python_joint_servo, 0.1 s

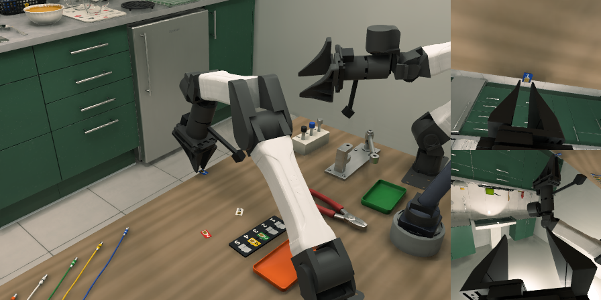R joints 29 -41 151 -14 87 -19, 359 -145 216, 85 52 -9, -51 79 -33, 75. L joints 28 54 50 56 98 19, 531 61 11, 35 -4 -94, 14 99 1, 21. Camera -110 805 630, 52 -69 -50, -80 -60 0
right.servo_j([0.498, -0.722, 2.630, -0.251, 1.526, -0.339])
right.gripper.move(0.075)
left.servo_j([0.486, 0.945, 0.880, 0.977, 1.703, 0.324])
left.gripper.move(0.021)

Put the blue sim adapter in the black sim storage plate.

left.servo_j([0.486, 0.952, 0.879, 0.979, 1.703, 0.324])
